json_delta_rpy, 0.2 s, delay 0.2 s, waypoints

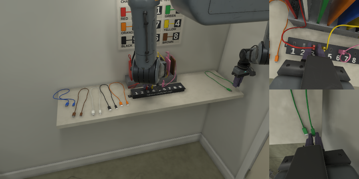R 327 -493 824, 3 0 -100, 11 -99 0, 11. L 438 71 836, 50 0 -87, 0 -100 0, 21. Base. Camera -553 434 1514, 80 -23 -56, -27 -96 1

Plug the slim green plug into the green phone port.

{"right": {"position": {"x": 9.5, "y": 40.9, "z": 34.1}, "rotation": {"roll": 3.1, "pitch": -11.2, "yaw": 1.6}, "grip": 0.00}, "left": {"position": {"x": 0.0, "y": 0.7, "z": -0.5}, "rotation": {"roll": 0.1, "pitch": 0.0, "yaw": -0.2}}, "base": {"forward": -0.4, "left": 0.0, "turn_left": 0.0}}
